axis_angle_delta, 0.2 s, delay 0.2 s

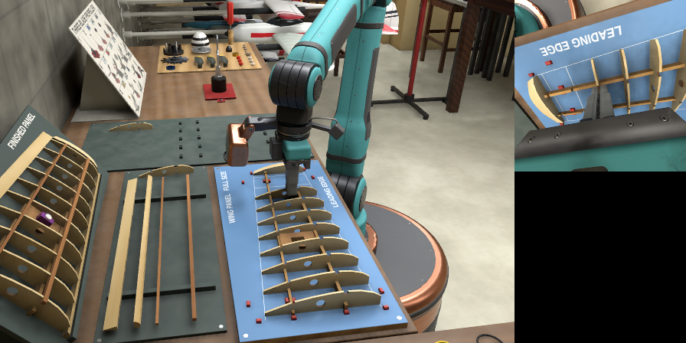R 305 334 22, 0 0 -100, 5 100 0, 2. Camera 536 1162 538, -16 -86 -49, -98 19 0

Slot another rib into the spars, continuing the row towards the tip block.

position: 0.0 0.0 -0.1; rotation: 0.84 0.52 0.17 0.1; gripper: 1.2
